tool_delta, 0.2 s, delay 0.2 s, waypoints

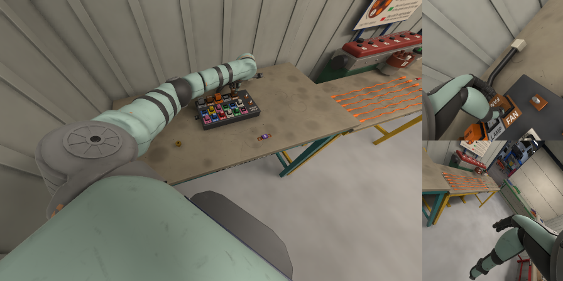R 579 197 -68, 0 100 0, 87 0 50, 81, tips 13 -10 103, 18 89 104, 3 90 105. L 106 480 625, 0 100 0, 28 0 -96, 19, tips 13 -22 104, 17 -53 105, 3 -54 105. Base. Camera 555, -3 84 54, 100 3 0

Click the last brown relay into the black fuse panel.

R500500500499500500500 L500500507500500500486t502479493i500514495m500507497 B500500500
